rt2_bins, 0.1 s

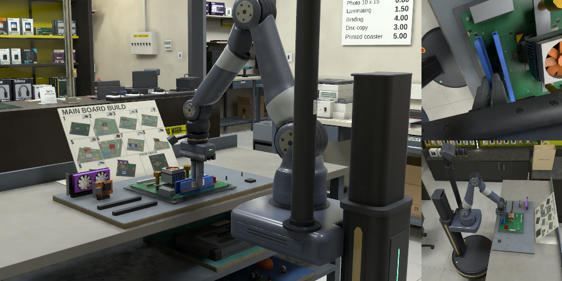R 403 55 64, 1 0 -100, 100 1 1, 6. Base. Camera -766 1138 469, 71 -69 -17, -70 -72 0

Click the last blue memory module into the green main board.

0 128 128 126 128 128 128 255 128 128 128
